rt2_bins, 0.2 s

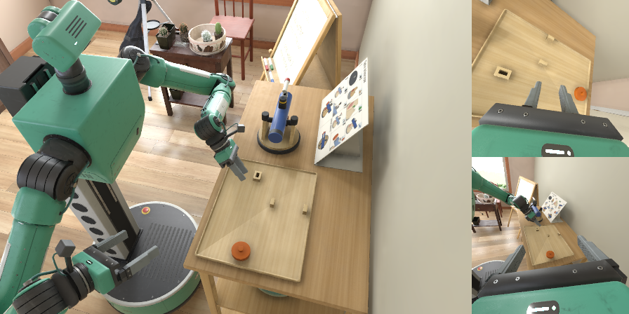R 369 -373 406, 45 84 -30, 87 -34 35, 110. L 511 64 152, 62 -24 -75, 5 -94 34, 38. Base. Camera 690 -663 1100, -18 63 -75, 97 23 -4

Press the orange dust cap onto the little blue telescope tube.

0 128 128 128 128 128 128 0 125 92 119 141 123 104 168 128 128 128
